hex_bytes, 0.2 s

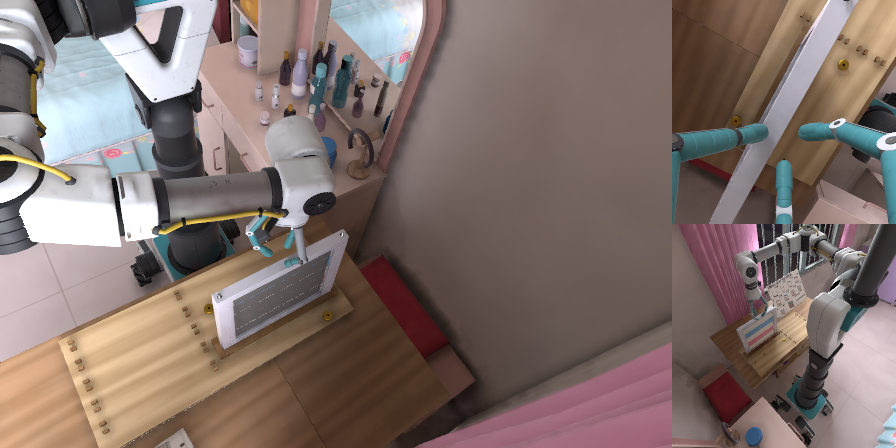R 15 789 441, -2 100 -3, -54 2 84, 32, tips 0 -23 198, 19 11 198, -19 11 198. Base. Camera 1109, 13 83 54, 99 -15 0

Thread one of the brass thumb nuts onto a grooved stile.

86F9837B87EE7BC7E6D638007FA80B81B80980D7E580980D800800800
